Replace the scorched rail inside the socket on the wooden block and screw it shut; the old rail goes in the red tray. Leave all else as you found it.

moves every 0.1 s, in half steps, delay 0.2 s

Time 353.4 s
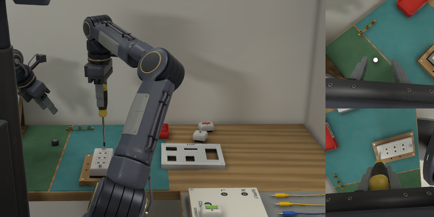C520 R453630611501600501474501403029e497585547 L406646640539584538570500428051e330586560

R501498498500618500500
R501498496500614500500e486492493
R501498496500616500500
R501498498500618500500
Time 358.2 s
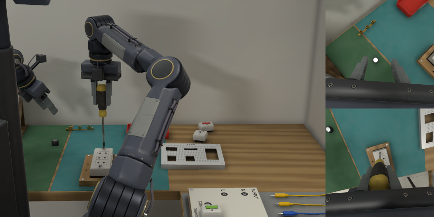C520 R453630611499600500598501479029e502592552 L406646640539584538570500428051e330586560

R501500498500618500500
R501498498500616500500
R501498498500616500500e489486488
R501498498502618500500
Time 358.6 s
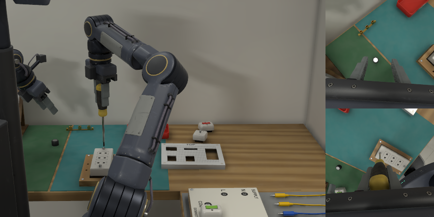C520 R453630611500600501549501413029e500588550 L406646640539584538570500428051e330586560

R501498498502618500500
R501498496500618500500
R501496498500618502500
R501498498500618500500e486490493
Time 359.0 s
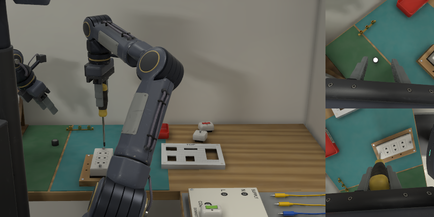C520 R453630611501600501464501407029e497584547 L406646640539584538570500428051e330586560

R501498498500618500500
R501498498500618500500
R501498498502616500500
R499498496502616500500
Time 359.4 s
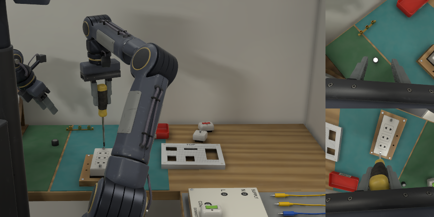C520 R453630611501600500404501470029e493581544 L406646640539584538570500428051e330586560

R499498496500618502500e486494493
R501498498500618502500
R503498497500618500500
R501498498502618500500
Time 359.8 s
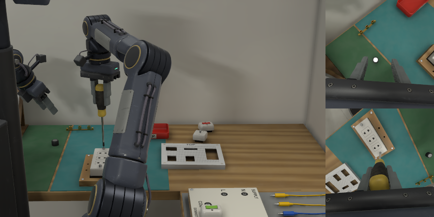C520 R452630611501600499416501554029e489579542 L406646640539584538570500428051e330586560

R501498498502618500500
R501498496500616500500
R499500496500610500500e488494495
R500506498500568500500
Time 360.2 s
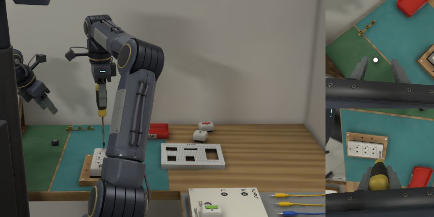C520 R453630610500600499490501599029e485577540 L406646640539584538570500428051e330586560

R502512500500516500500
R501508498500462500500
R503502495500422500500
R503500497500402500500
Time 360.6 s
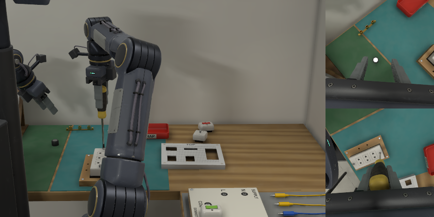C520 R452632611500600499525501597029e484576539 L406646640539584538570500428051e330586560

R503500497500398500500
R503500497500400500500
R501500498500400498500
R501500498500402498500e516514515
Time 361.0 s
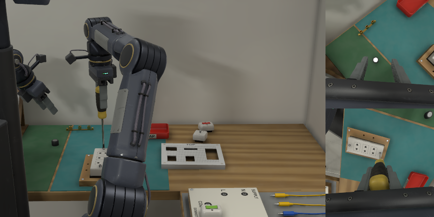C520 R452632610500600499455501589029e486577540 L406646640539584538570500428051e330586560

R501500498500400498500
R503500497500402500500
R503500497500402500500
R503500497500400498500
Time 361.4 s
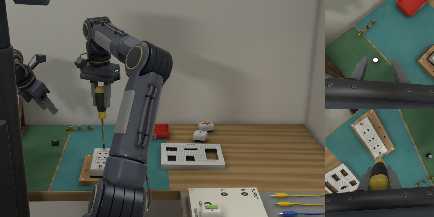C520 R452632611501600500406501535029e490579542 L406646640539584538570500428051e330586560

R502500500500400498500
R502500500500402498500
R501500498500402498500e516514515
R503500497502402500500
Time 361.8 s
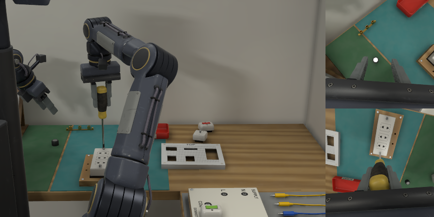C520 R452632611501600500408501461029e493581544 L406646640539584538570500428051e330586560

R503500497502400500500
R502500500500400498500
R502500500501402498500
R501500498501402498500
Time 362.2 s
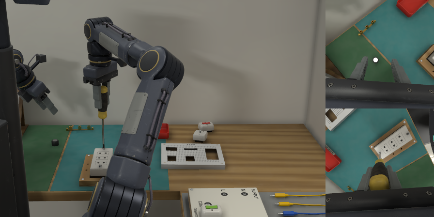C520 R452632610500600501459501409029e497584546 L406646640539584538570500428051e330586560

R501500498502400500500e514520515
R501500498502402500500
R502498500500400500500
R501498498500400500500
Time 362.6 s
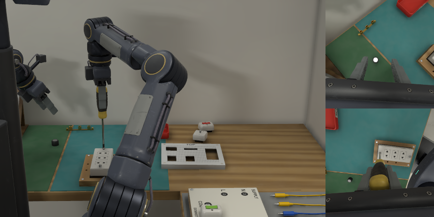C520 R452632610499600501532501405029e499587548 L406646640539584538570500428051e330586560

R501498498502400500500
R501498498502400500500e510520516
R501498498502408500500
R501498498500442500500
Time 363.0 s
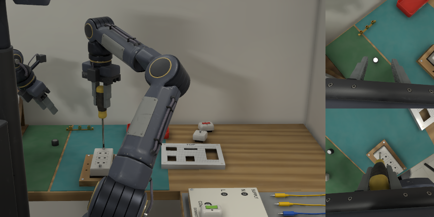C520 R452631610499600500588501453029e501590551 L406646640539584538570500428051e330586560

R501498498
hold
hold
R501490498
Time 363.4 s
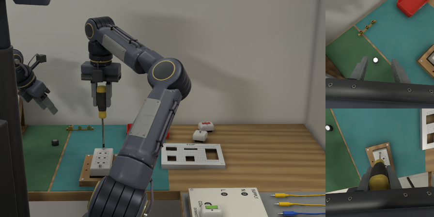C520 R452631611499600500599501486029e503593553 L406646640539584538570500428051e330586560

R501484498501508498500
R501490498502546500500
R501498498500586500500
R500498498500604500500
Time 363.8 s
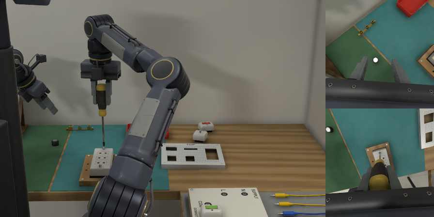C520 R452630611499600500598501478029e502592553 L406646640539584538570500428051e330586560

R500498498500608500500e493486489
R501498498502610501500
R501498498500608502500
R501498496500610500500
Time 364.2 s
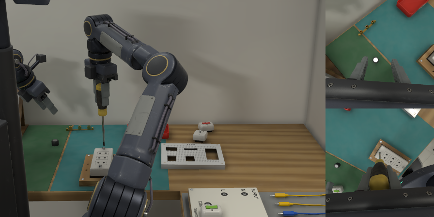C520 R452630611500600501554501416029e500589550 L406646640539584538570500428051e330586560

R501498498500610500500
R501498498500608500500e488490493
R501498498500610500500
R501498498500608500500
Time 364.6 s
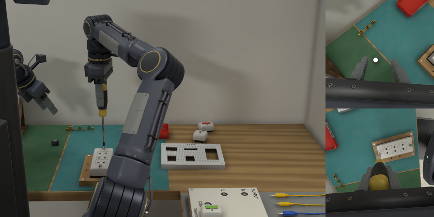C520 R453630611500600501474501403029e497585547 L406646640539584538570500428051e330586560

R501498498502610500500
R501498496502610500500
R501498496500610500500
R501498498500610502500e486496495
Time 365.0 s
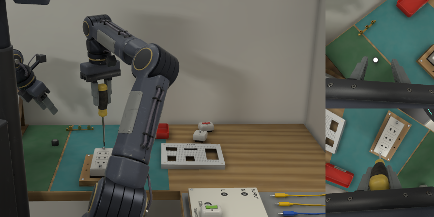C520 R453630611502600501412502453029e494582545 L406646640539584538570500428051e330586560

R501498498500600502500
R501504498500564500500
R501508498500516500500
R501508498500462500500
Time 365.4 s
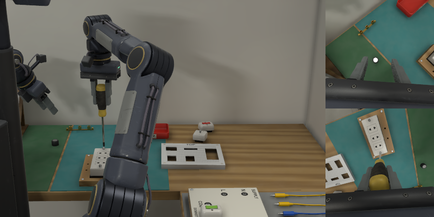C520 R453630611501600500404501527029e491580543 L406646640539584538570500428051e330586560

R501502498500420500500
R501500498500402498500
R501500498500400498500
R503500497500400500500e520514514
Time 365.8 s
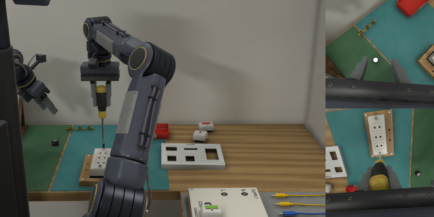C520 R452631611501600500400501491029e492580543 L406646640539584538570500428051e330586560

R503500497500402500500
R503500497500400500500
R501500498501398498500
R501500498501400498500
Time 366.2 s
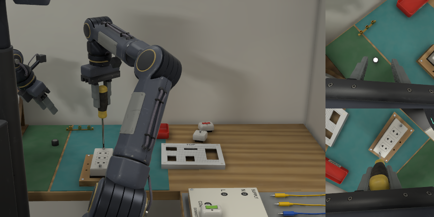C520 R452631611500600501434500425029e495583545 L406646640539584538570500428051e330586560

R502500500500400498500
R502500500500400500500e515520517
R501498498502400500500
R501498498502400500500
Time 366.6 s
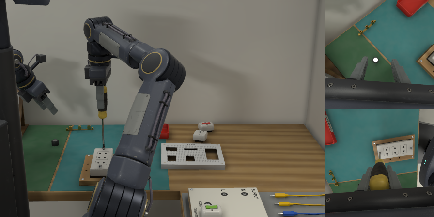C520 R452631611500600500504500400029e498586547 L406646640539584538570500428051e330586560

R501498498502400500500
R501498498500400500500
R501498498502408500500e508518516
R501498498502440500500
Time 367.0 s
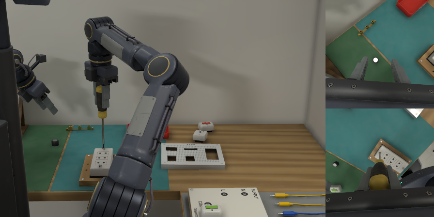C520 R452631611499600500571501430029e501589550 L406646640539584538570500428051e330586560

hold
hold
hold
R501490498
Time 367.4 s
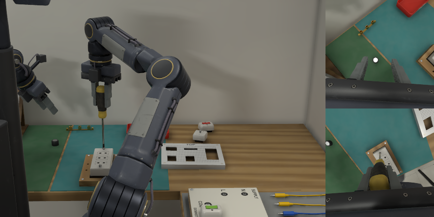C520 R452631610499600500591501459029e502592552 L406646640539584538570500428051e330586560

R501482498
R505478495
R513478493502504500500
R533474485507512496500
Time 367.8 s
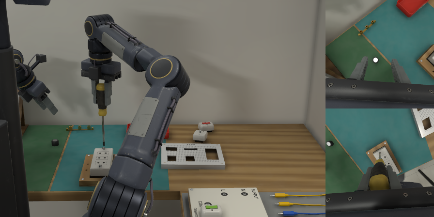C520 R453629610499600501591501459029e501591552 L406646640539584538570500428051e330586560

R560470475513520495500
R580470466517526494500
R594472462519530493500e554468410
R599474461521534495500e549468399 L504498493500498500500
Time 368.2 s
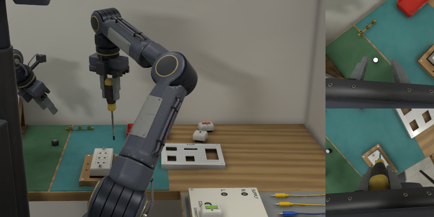C520 R462624607502600508586502449029e505587545 L406646640539584538570500428051e330586560

R597474459522532497500 L511500487498494500526
R599472459524532496500 L526506471496488501500
R597472459524532496500 L543510456497480503500
R597472459522532499500 L555512441495472503500
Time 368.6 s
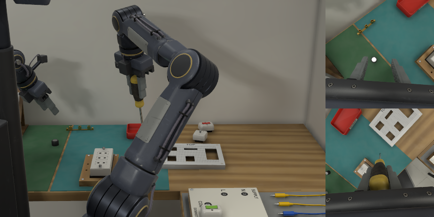C520 R483618598510597522571509430029e515579522 L408646638538584539572499431051e331585560

R596472462523530500500 L567514430492468502500
R597474461525530500500 L572516424494466501500
R590476463525528500500 L572516424495464503500
R565480471519522501500 L572514424495464503500
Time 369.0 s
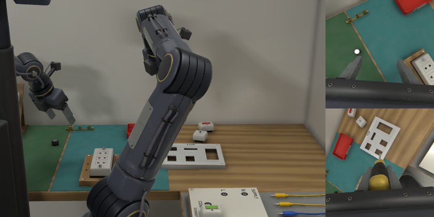C520 R504612589518592536553522418029e509572495 L421650625527587542585498448077e342577557

R543484481513514501500 L574516426496464501500
R522492490 L576516423498462500500
R507496494502502500500 L574516424498462500500
L570516425500464500500
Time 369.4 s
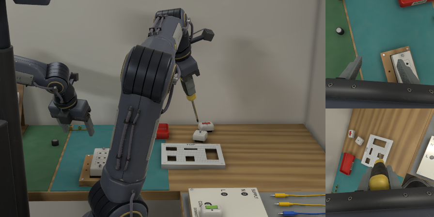C520 R517609584523587544541533415029e491567482 L436654608514588545596499472077e353576566

L562512433500470500500
L548508447500476500500e581514527
R498498499 L534506463500484500500
L516504482500492500500
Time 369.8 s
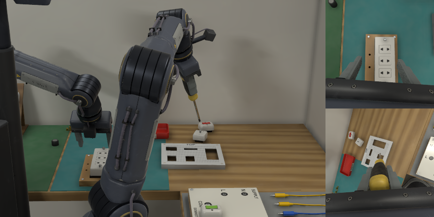C520 R518609584523586544541533415029e490567481 L450657593501588547600500497077e374578576

hold
hold
L498498499
hold
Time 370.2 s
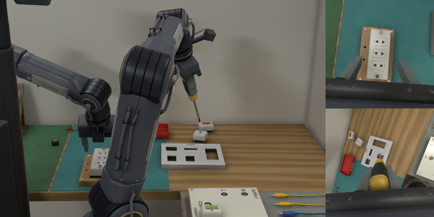C520 R518609584523587544541533415029e490567481 L453658590498588547600501503077e382580578

hold
R496498499
hold
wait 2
L498508507
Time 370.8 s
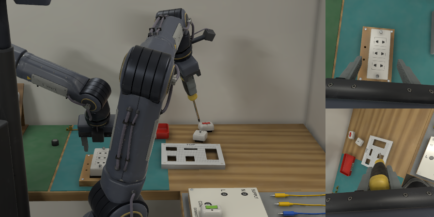C520 R517609584523587544541533415029e490567481 L453658590498588547600500503077e382580578

L498520515
L497534521
L496542524
L495544520501500498500
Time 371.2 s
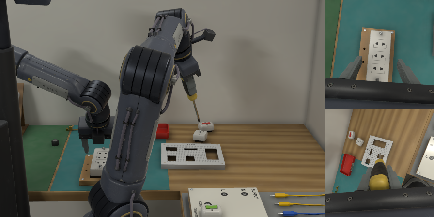C520 R517609584523587544541533415029e490567481 L453661592498588547600500503077e382581579

L497540513
L499528504
L500516500
L498506499
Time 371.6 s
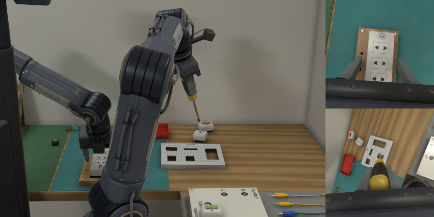C520 R517609584523587544541533415029e490567481 L453670596499588547600500503077e384584583

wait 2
L500498498500500500460
L500498498500500500460
L500498498500500500460
hold
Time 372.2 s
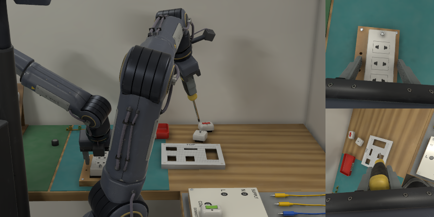C520 R517609584523587544541533415029e490567481 L453672596499588547600500503077e385584583

L500498498500500500460
L498500499500500500460
L498498499500500500490
L498492499500500500490
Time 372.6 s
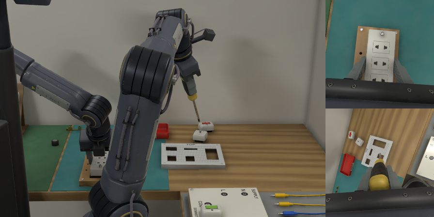C520 R517609584523587544541533415029e490567481 L453671596499588547600500503057e385584583

L500482500500500500490
L500472498
L500462500
L500458498
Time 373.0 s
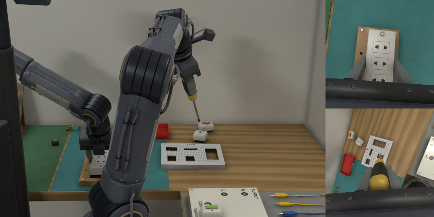C520 R517609584523587544541533415029e490567481 L453670596499589546600500503057e384584583

L500452498
hold
hold
hold
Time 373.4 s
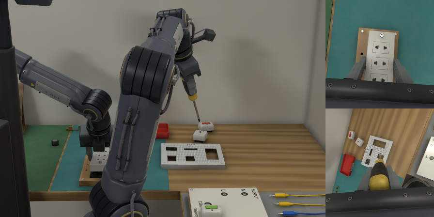C520 R518609584523587544541533415029e490567481 L453668596498590544600501502058e383583582

L499472496
L499480496e500498498
L499488496
L499494496
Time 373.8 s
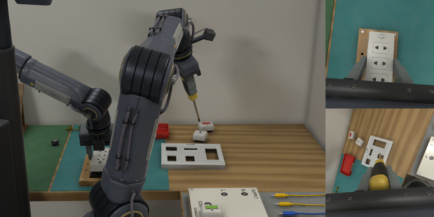C520 R518609584523587544541533415029e490567481 L453668597499589545600500502057e383583582

L499494496
hold
L499494496
hold
hold
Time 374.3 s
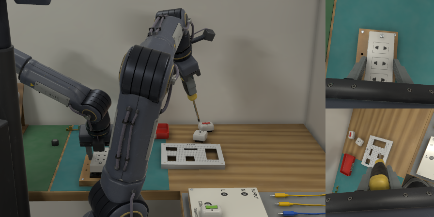C520 R517609584523587544541533415029e490567481 L453668596499589546600500503057e383584583

L499496496504500499500
L499498496506500500500
L499500496508500500500
L499502496508500500500
L499504496508500500500
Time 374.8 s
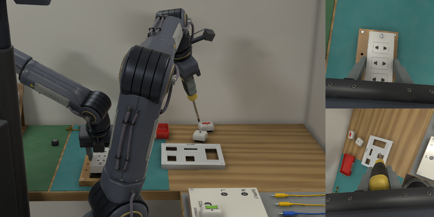C520 R517609584523587544541533415029e490567481 L453668596499588548600500503057e384583583

hold
L500500498502500500500
hold
hold
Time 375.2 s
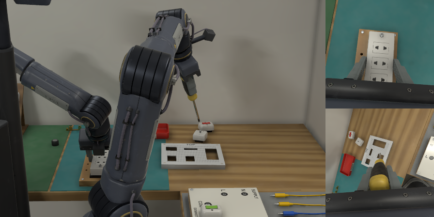C520 R517609584523587544541533415029e490567481 L453669596499585552600500503057e386583582

L500500498500500500519
hold
hold
hold
L498498499
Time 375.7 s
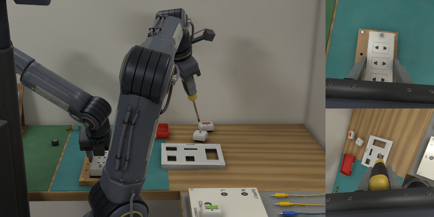C520 R517609584523587544541533415029e490567481 L453669596499585553600500503057e386583582

hold
L498496499
L499488496
L499478494
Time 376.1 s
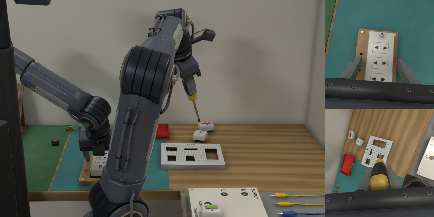C520 R517609584523587544541533415029e490567481 L453669596499585553600500503076e386583582

L493464496500502500500
L486452501500506500474
L471452517498514500500
L455456534498522500500
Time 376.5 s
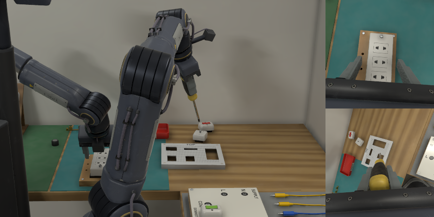C520 R517609584523587544541533415029e490567481 L452665596499585553600500502076e384581580

L438468550498530500500
R496498499500504502500 L431476561498534499500e395490452
R488500503502516510500 L426480568498536499500
R479502507504532517500 L426482568498536500500
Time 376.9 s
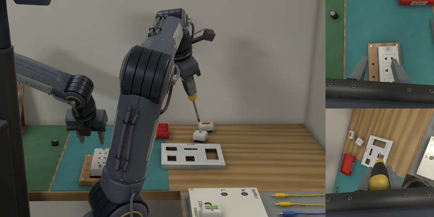C520 R517609584523587544541533415029e490567481 L444656603507586551599500486050e366577573

R468504512505554528500 L425480570500538500500
R458506515507570537500 L426480568504538499500
R454506516508578539500 L429482563504534499500
R451506517508582539500 L431480561504534499500
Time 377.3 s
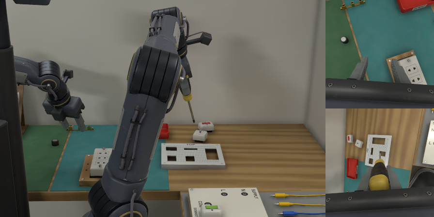C520 R513610586522588541514539409029e496568484 L428652618522587545591498459050e348575560

R449506519508586539500 L435482560504532499500
R447506519508590539500 L439486554506530499500
R445508520506594540500 L452488541504524499500
R445508518505598538500e516516570 L468492527504516501500
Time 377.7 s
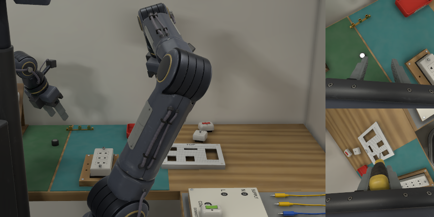C520 R503611590519592534449539423029e510572495 L414648633534585541578499438050e340577555

R445508518503600536500 L484494512502508501500
R447508519502598532500 L494498501
R447508519501598531500
R447508519501598529500
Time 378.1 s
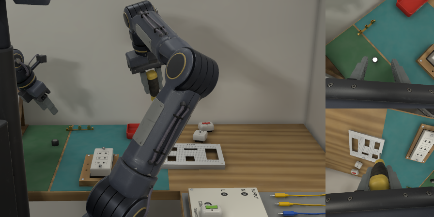C520 R491614595514596526404519481029e513575510 L406646639539584538570500428050e334582558

R447506517500598525500
R447506517500600523500e475508556
R447508519497602521500
R447508519497602519500
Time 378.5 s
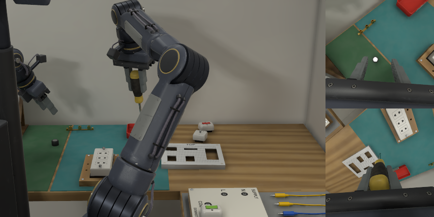C520 R479616600510598517415499552029e509576523 L406646640539584538570500428050e334582558

R445506520496602517500
R445506518496602516500
R449510517493598512500e462512545
R452512516492592510500e463516542
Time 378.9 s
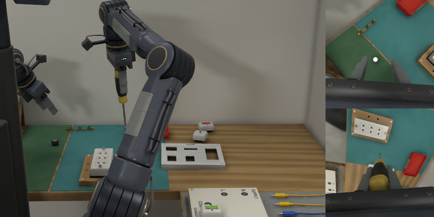C520 R467617605505600508476493597029e501578534 L406646640539584538570500428050e334582558

R462520514494576508500e469512533
R471528509495556505500e481508521
R484530504499534502500
R494528500500514500500
